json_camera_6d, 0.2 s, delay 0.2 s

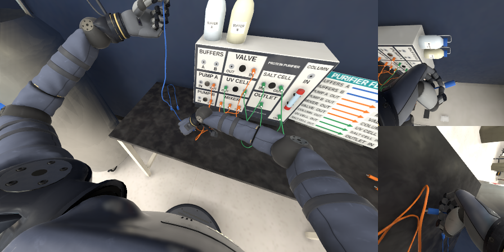R -3 6 737, 1 -13 99, -76 64 10, 0, tips 17 37 106, 22 52 108, 6 43 66, -9 41 58, -21 40 53. L -59 -337 332, 83 -10 -55, -48 38 -79, 0, tips 18 -36 107, 20 -51 108, 6 -44 64, -10 -42 57, -22 -41 52. Base. Head 21 52. Camera 616, 0 -62 -78
{"right": {"position": [-0.003, 0.006, 0.737], "rotation": [0.650, 0.755, 0.092, -0.760, 0.643, 0.095], "gripper": 0.000, "thumb": [0.017, 0.037, 0.106], "index": [0.022, 0.052, 0.108], "middle": [0.006, 0.043, 0.066], "ring": [-0.009, 0.041, 0.058], "little": [-0.021, 0.040, 0.053]}, "left": {"position": [-0.059, -0.337, 0.332], "rotation": [-0.291, -0.919, -0.266, -0.481, 0.381, -0.790], "gripper": 0.000, "thumb": [0.018, -0.036, 0.107], "index": [0.020, -0.051, 0.108], "middle": [0.006, -0.044, 0.064], "ring": [-0.010, -0.042, 0.057], "little": [-0.022, -0.041, 0.052]}, "base": [0.000, 0.000, 0.000], "head": [0.365, 0.899]}

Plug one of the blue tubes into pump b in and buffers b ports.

{"right": {"position": [-0.003, 0.006, 0.737], "rotation": [0.650, 0.754, 0.092, -0.760, 0.643, 0.095], "gripper": 0.000, "thumb": [0.018, 0.044, 0.103], "index": [0.021, 0.044, 0.103], "middle": [0.006, 0.044, 0.064], "ring": [-0.010, 0.042, 0.056], "little": [-0.021, 0.041, 0.052]}, "left": {"position": [-0.058, -0.337, 0.332], "rotation": [-0.291, -0.919, -0.266, -0.480, 0.381, -0.790], "gripper": 0.000, "thumb": [0.018, -0.040, 0.104], "index": [0.020, -0.047, 0.106], "middle": [0.006, -0.044, 0.064], "ring": [-0.010, -0.042, 0.057], "little": [-0.022, -0.042, 0.052]}, "base": [0.000, 0.000, 0.000], "head": [0.365, 0.899]}
